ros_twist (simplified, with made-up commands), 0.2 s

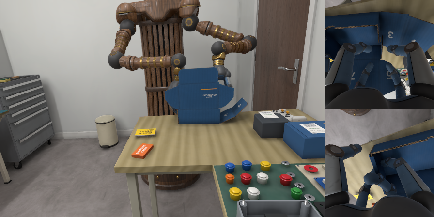R 626 144 51, 0 -4 -100, 89 45 -1, 33, tips 0 -80 179, 17 -1 178, 0 -26 112, -17 0 179. L 658 360 124, 42 -6 -91, -54 78 -31, 68, tips 0 43 179, 44 0 179, 0 -44 179, -44 0 179. Base. Camera 1779 181 440, -95 -11 -31, -9 99 -8

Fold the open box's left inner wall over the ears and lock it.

right_twist: {linear: {x: 0.002, y: 0.001, z: -0.010}, angular: {x: -0.01, y: 0.01, z: 0.16}}
right_gripper: {position: 0.034}
right_thumb: {thumb_x: 0.000, thumb_y: 0.000, thumb_z: 0.000}
right_index: {index_x: 0.000, index_y: 0.000, index_z: 0.000}
right_middle: {middle_x: 0.000, middle_y: 0.000, middle_z: 0.000}
right_ring: {ring_x: 0.000, ring_y: 0.000, ring_z: 0.000}
left_twist: {linear: {x: 0.000, y: 0.000, z: 0.005}, angular: {x: 0.00, y: 0.00, z: 0.00}}
left_gripper: {position: 0.068}
left_thumb: {thumb_x: 0.000, thumb_y: 0.000, thumb_z: 0.000}
left_index: {index_x: 0.000, index_y: 0.000, index_z: 0.000}
left_middle: {middle_x: 0.000, middle_y: 0.000, middle_z: 0.000}
left_ring: {ring_x: 0.000, ring_y: 0.000, ring_z: 0.000}
cmd_vel: {linear: {x: 0.000, y: 0.000}, angular: {z: 0.00}}
